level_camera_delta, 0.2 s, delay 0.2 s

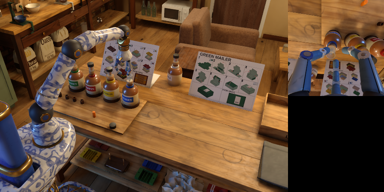R -115 855 1383, 0 100 0, -68 0 74, 37, tips 0 -27 146, 23 13 147, -23 13 146. Base. Camera 1118, 0 60 80, 100 0 0

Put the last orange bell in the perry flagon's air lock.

R426560455501500500501t500500500i500500500m500500500 B500500500
